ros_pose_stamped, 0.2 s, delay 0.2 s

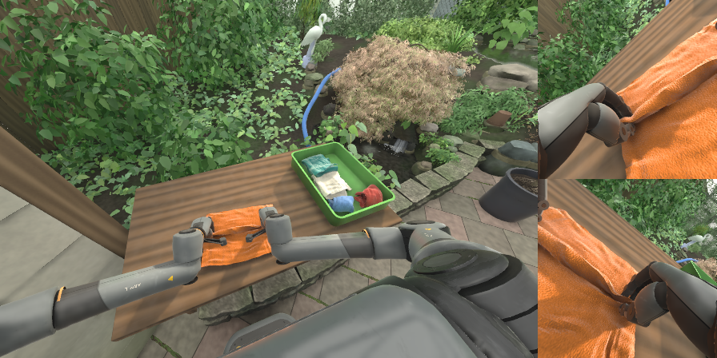R 464 -132 18, 4 -1 -100, 99 -12 4, 6, tips 17 38 122, 25 60 124, 6 62 124, -14 57 121. L 498 85 18, 5 0 -100, -99 12 -5, 2, tips 17 -41 122, 25 -59 124, 6 -59 123, -13 -56 121. Base. Camera 125 -26 682, 64 -23 -73, -33 -94 0
right_pose: {position: {x: 0.4641, y: -0.1321, z: 0.0180}, orientation: {x: 0.747, y: 0.664, z: 0.014, w: 0.017}}
right_gripper: {position: 0.0063}
right_thumb: {thumb_x: 0.0171, thumb_y: 0.0383, thumb_z: 0.1220}
right_index: {index_x: 0.0247, index_y: 0.0604, index_z: 0.1242}
right_middle: {middle_x: 0.0056, middle_y: 0.0618, middle_z: 0.1241}
right_ring: {ring_x: -0.0135, ring_y: 0.0574, ring_z: 0.1210}
left_pose: {position: {x: 0.4984, y: 0.0845, z: 0.0178}, orientation: {x: -0.663, y: 0.748, z: -0.018, w: 0.020}}
left_gripper: {position: 0.0019}
left_thumb: {thumb_x: 0.0172, thumb_y: -0.0406, thumb_z: 0.1215}
left_index: {index_x: 0.0246, index_y: -0.0586, index_z: 0.1236}
left_middle: {middle_x: 0.0056, middle_y: -0.0592, middle_z: 0.1235}
left_ring: {ring_x: -0.0134, ring_y: -0.0564, ring_z: 0.1214}
base: {forward: 0.0000, left: 0.0000, turn_left: 0.000}

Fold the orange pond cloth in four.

right_pose: {position: {x: 0.4641, y: -0.1323, z: 0.0179}, orientation: {x: 0.747, y: 0.664, z: 0.013, w: 0.016}}
right_gripper: {position: 0.0000}
right_thumb: {thumb_x: 0.0201, thumb_y: 0.0593, thumb_z: 0.1130}
right_index: {index_x: 0.0237, index_y: 0.0464, index_z: 0.1191}
right_middle: {middle_x: 0.0056, middle_y: 0.0545, middle_z: 0.1216}
right_ring: {ring_x: -0.0135, ring_y: 0.0559, ring_z: 0.1210}
left_pose: {position: {x: 0.4984, y: 0.0845, z: 0.0183}, orientation: {x: -0.663, y: 0.748, z: -0.017, w: 0.020}}
left_gripper: {position: 0.0000}
left_thumb: {thumb_x: 0.0200, thumb_y: -0.0605, thumb_z: 0.1134}
left_index: {index_x: 0.0236, index_y: -0.0455, index_z: 0.1188}
left_middle: {middle_x: 0.0056, middle_y: -0.0516, middle_z: 0.1208}
left_ring: {ring_x: -0.0133, ring_y: -0.0547, ring_z: 0.1214}
